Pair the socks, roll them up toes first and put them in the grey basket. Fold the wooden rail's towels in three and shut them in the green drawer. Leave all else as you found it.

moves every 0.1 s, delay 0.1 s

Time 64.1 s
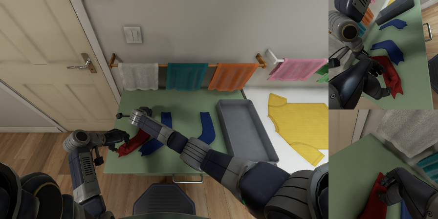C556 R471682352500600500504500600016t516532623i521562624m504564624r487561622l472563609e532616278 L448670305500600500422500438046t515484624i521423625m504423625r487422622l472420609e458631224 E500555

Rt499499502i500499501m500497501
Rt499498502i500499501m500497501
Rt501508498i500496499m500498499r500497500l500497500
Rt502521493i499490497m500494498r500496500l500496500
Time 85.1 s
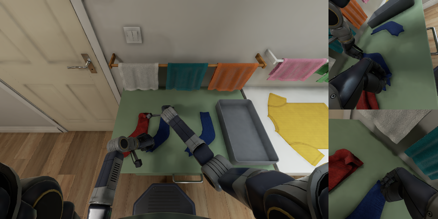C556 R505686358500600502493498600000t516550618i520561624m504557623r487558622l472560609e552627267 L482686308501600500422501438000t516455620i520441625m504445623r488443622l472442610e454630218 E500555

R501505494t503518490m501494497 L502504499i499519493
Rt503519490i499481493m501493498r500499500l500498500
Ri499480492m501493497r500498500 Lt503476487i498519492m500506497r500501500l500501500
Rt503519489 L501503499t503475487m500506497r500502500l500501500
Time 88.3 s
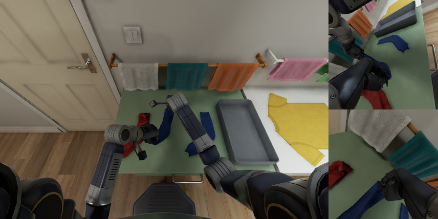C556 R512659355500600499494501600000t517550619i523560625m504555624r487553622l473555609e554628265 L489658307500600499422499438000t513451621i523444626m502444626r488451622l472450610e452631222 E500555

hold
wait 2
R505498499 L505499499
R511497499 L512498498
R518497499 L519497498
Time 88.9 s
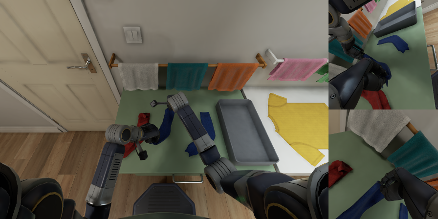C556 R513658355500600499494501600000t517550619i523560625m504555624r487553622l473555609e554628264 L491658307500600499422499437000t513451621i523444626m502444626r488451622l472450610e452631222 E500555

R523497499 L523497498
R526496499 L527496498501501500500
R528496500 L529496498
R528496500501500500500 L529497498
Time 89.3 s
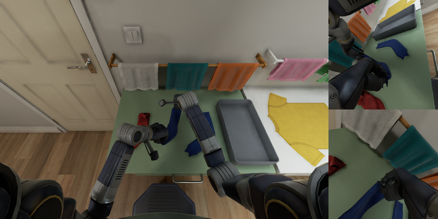C556 R525657355500600499494501600000t517550619i523560625m504555624r487553622l473555609e557629261 L503657307500600500421500438000t513451621i523444626m502444626r488451622l472450610e450632227 E500555

R528497499 L529498498
R529498499 L529499498
R528500499 L529500499
R529500499 L529499499
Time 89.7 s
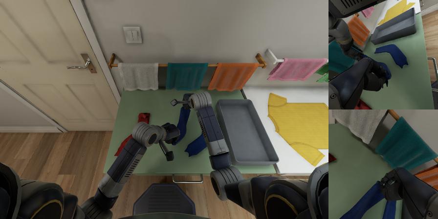C556 R536656355500600500494500600000t517550619i523560625m504555624r487553622l473555609e558630259 L514656306499600500421500438000t513451621i523444626m502444626r488451622l472450610e449632233 E500555

R529500499 L529499499
R529500499 L529500499
R530500499 L529501499
R529500499 L529501499
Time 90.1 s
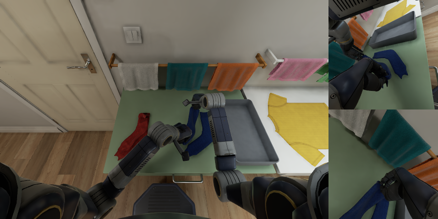C556 R551656356500600500494500600000t517550619i523560625m504555624r487553622l473555609e560630256 L529657307499600500421499438000t513451621i523444626m502444626r488451622l472450610e451632246 E500555

R529501499 L529501499
R529501499 L528501499
R528501499 L528501498
R529502499 L529502498
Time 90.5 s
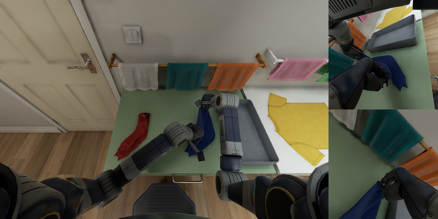C556 R563657356500600500494500600000t517550619i523560625m504555624r487553622l473555609e562630256 L542658307499600500421499438000t513451621i523444626m502444626r488451622l472450610e456630256 E500555

R530504499 L530504499
R529508499 L529508499
R526512499 L526512499
R516517499 L515518499
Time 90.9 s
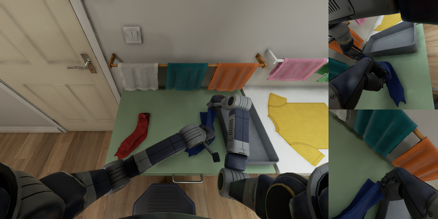C556 R576661356500600500494500600000t517550619i523560625m504555624r487553622l473555609e563630257 L554661307499600500421499438000t513451620i523444626m502444626r488451622l472450610e462627263 E500555

R503522499 L503523499
R492525498 L492525498
R486524499 L486524499
R484522499 L484522499
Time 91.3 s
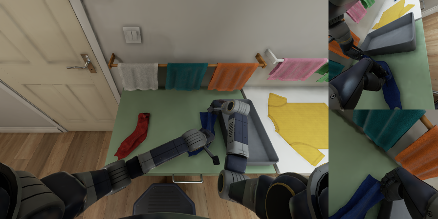C556 R575672356500600500494500600000t517550619i523560625m504555624r487553622l473555609e562630255 L553672307500600500421500438000t513451620i523444626m502444626r488451622l472450610e460628260 E500555

R485519499 L485520499
R488515499 L488516499
R492512499 L492511499
R496506499 L496505499
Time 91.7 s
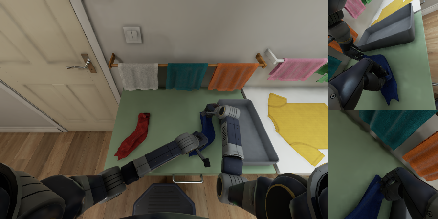C556 R570679356500600500494500600000t517550619i523560625m504555624r487553622l473555609e561631253 L548679307500600500421500438000t513451620i523444626m502444626r488451622l472450610e457630256 E500555

L498502499
R499499499
hold
hold
hold
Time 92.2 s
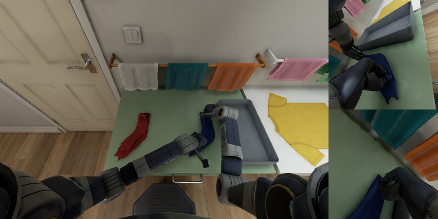C556 R570680356500600500494500600000t517550619i523560625m504555624r487553622l473555609e561631253 L548680306500600500421500438000t513451621i523444626m502444626r488451622l472450610e457630256 E500555

L499499500
R499499499 L498498500
hold
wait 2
R499499500502500500500 L499500498499500502500
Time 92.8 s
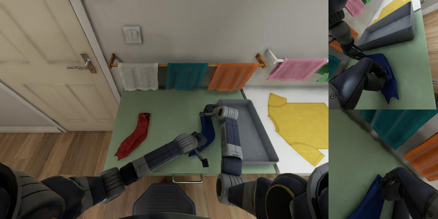C556 R570680356500600500494500600000t517550619i523560625m504555624r487553622l473555609e561631253 L548680307500600500421500438000t513451620i523444626m502444626r488451622l472450610e457630256 E500555

R498499501505500500500 L498500498498500503500
R498499501507500500500 L498500499496500505500
R498500501508500501500 L497500499495499507500
R498501500510500501500 L498500499494499507500
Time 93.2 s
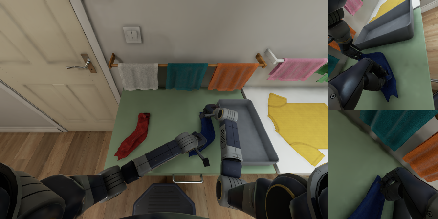C556 R569680356500600506494494600000t517550619i523560625m504555624r487553622l473555609e561631251 L547680306495600496422494438000t513451620i523444626m502444626r488451622l472450610e458629258 E500555

R498501500511500500500 L498501498493500507500
R498501499511500500500 L498501499494500508500
R499502498509500501500 L499502500495500507500t506476486
R499503499503500501500 L499503500498500502500
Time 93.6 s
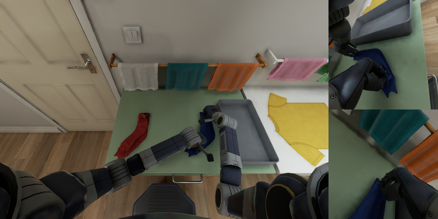C556 R569680357499598521494479597000t517550619i523560625m504555624r487553622l473555609e559632245 L546681306483598487424479439000t513451620i523444626m502444626r488451622l472450610e463627264 E500555

R499504499496500500500 L499504499502500497500
R499504499493500499500 L499505499505500494500
R499505498492500499500 L499505499506500493500
R499504498493500499500 L500505499505500494500
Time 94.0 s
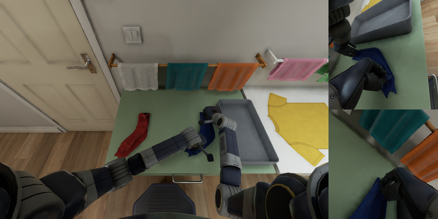C556 R569682357499598519494481598000t517550619i523560625m504555624r487553622l473555609e559632246 L546683306485598488423481439000t513451620i523444626m502444626r488451622l472450610e462627263 E500555

R500503498494500499500 L500503499503500496500
L500501500502500498500
hold
L499500499m502512494
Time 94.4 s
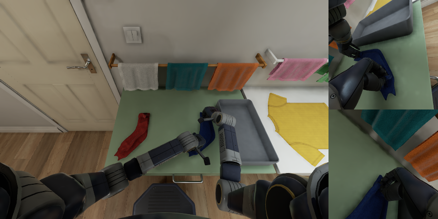C556 R569684356500599511494489599000t517550619i523560625m504555624r487553622l473555609e560632249 L546684306492599494422489438000t513451620i523444626m502444626r488452622l472450610e460629260 E500555

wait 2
R499499499
Rt502516492i497482493m500494497 L499500499500500499500t506478488i496520491m502511494r500499500l500499500
R499500500499500500500t501512495i498485495m500495498 Lt504490496i497513495m501507496r500497500l500496500
R499500502497500500500t501510496i498486495m500496498 L498500499501500498500t502507502i497503498m501501498r500492500l500494500
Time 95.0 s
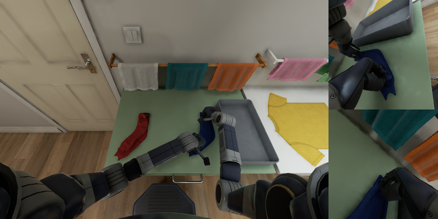C556 R569684356500599510494490599000t516550619i521561626m504555624r487553622l473555609e560632249 L546684306492600494422490438000t514451621i524444626m504443626r488451622l472449610e459629259 E500555

R499499503496500500500t500501500i499490497m501498499r500502500l500502500 L498500498502500497500t501513504i498499499m500499499l500493500
R499499503496500500500t499488504i499496499m501503501r500506500l500506500 L497501497503500496500t502517504i498497499m501497499r500492500l500494500
R499500504495500500500t499484505i500498500m500504501r500507500l500506500 L497501497503500496500t503515503i498497499l500494500
R500500504495500500500t499481504i500501499m500507500r500507500l500507500 L497500498503500496500t501508501i499495500m500495500r500494500l500494500
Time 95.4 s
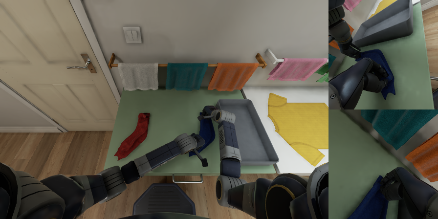C556 R569684357500600505494495600000t516548621i521561626m504556625r487555622l473557609e561631252 L546685306496600496422495438004t514462624i522443625m504442625r488443622l472442609e457630256 E500555

R500499503496500500500t500485502m500505500 L497499498503500497500t500502500m500496500l500495500
R499499503t500486500i500505500m500505500r500505500l500505500 L497500497502500498500t499501499i501496500m500495500r500495500l500495500
R499499504499500500500 L498500498i501497500m500497500r500497500
R499500504499500500500t500493499i500505500m500504500r500504500l500504500 L497500498501500499500t500504500i500496500m500496500r500496500l500496500
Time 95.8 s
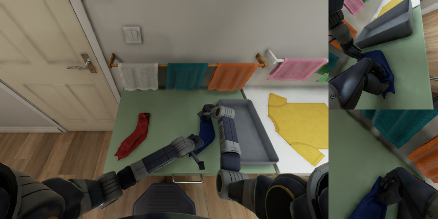C556 R569684359500600499494501600022t515526625i521562625m504563625r487563622l473565609e562630258 L545685305501600500422501438017t515469624i521437625m504436625r488436622l472435610e455631252 E500555

R499499504498500499500t500499500i500503500r500503500l500503500 L497499498501500498500
R499499503t500501500i500504500m500504500r500504500l500504500 L497499498t500505500i500496500m500496500r500496500l500496500
R499499503499500500500t500503500l500503500 L497500497501500499500
R499499502499500500500t500500501i500505500m500504500r500504500l500504500 L498500497t500504500i500496500m500496500r500496500l500495500
